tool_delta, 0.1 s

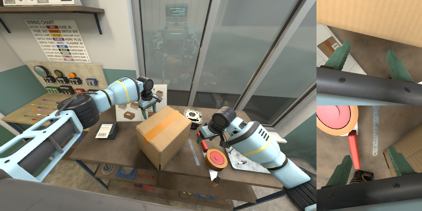R 259 520 335, -7 99 12, -96 -3 -28, 70. L -53 470 489, 8 99 -8, -70 0 -71, 70. Base. Head 8 39. Camera 665, 0 63 78, 100 0 0

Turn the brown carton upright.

R501544471496489480500 L505500529500501500500 B500500500
